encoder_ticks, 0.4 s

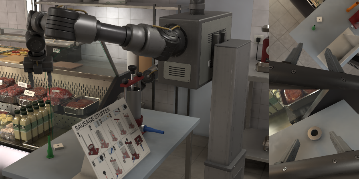R joints 54 36 -94 73 -8 -41 -74, 677 -318 81, 72 -8 -69, -15 -99 -3, 80. L joints 121 61 -122 99 -62 18 -98, 550 416 412, 24 -28 -93, -76 -65 0, 60. Torso joints 934. Base. Camera -587 1459 842, 52 -80 -29, -84 -54 0
2664,2458,976,2874,1958,1585,1200,80,3425,2743,665,3177,1345,2253,930,60,934,0,0,2048

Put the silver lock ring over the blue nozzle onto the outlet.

2673,2412,982,2797,1935,1595,1194,80,3425,2743,665,3176,1346,2254,929,60,934,0,0,2048
